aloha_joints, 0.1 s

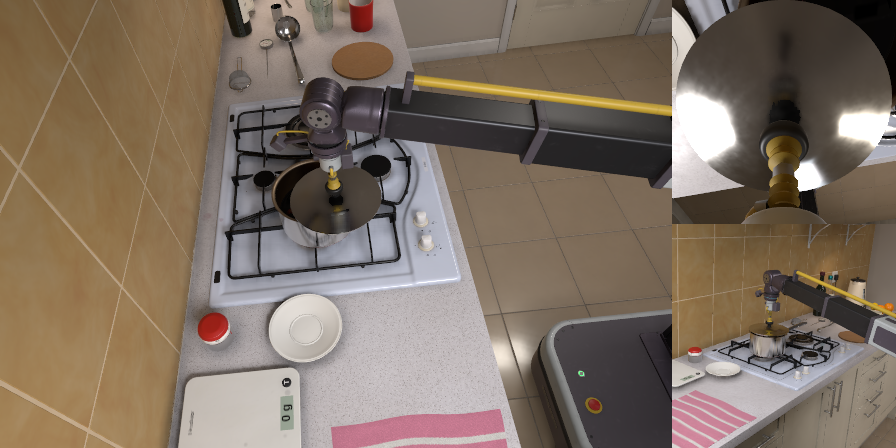R joints 12 98 189 208 0 -98 -12, 900 -176 1117, 0 0 -100, 0 -100 0, 0. Torso joints 690. Camera 880 458 1810, 3 -61 -79, -99 7 -9
[0.204, 1.708, 0.189, 0.208, 0.001, -1.710, -0.204, 0.00, 0.690]

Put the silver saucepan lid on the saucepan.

[0.239, 1.702, 0.207, 0.226, 0.000, -1.702, -0.239, 0.00, 0.691]
